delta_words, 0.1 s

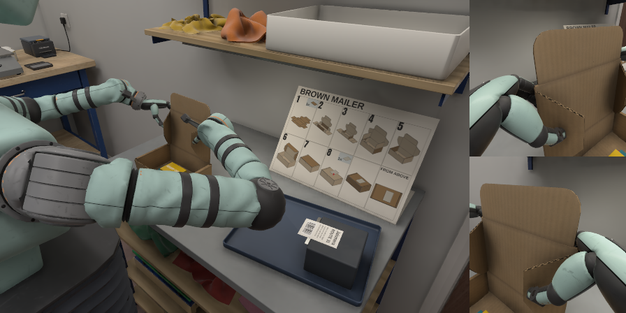R -112 460 868, -57 70 43, 48 -14 86, 38, tips 12 13 104, 17 62 105, 3 65 105. L -221 460 966, 50 70 -51, -80 14 -59, 32, tips 11 -18 104, 18 -63 105, 4 -62 105. Base. Camera 1415, 0 52 85, 100 1 0

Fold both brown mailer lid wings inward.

R left 1 down 2 away 3 tipnear 3 cw 4 tipleft 2 close 9t501506500i500496500m500496500 L right 3 down 2 near 1 tipnear 3 ccw 3 tipleft 3 close 1t501500501i500499500m500505500 B500500500
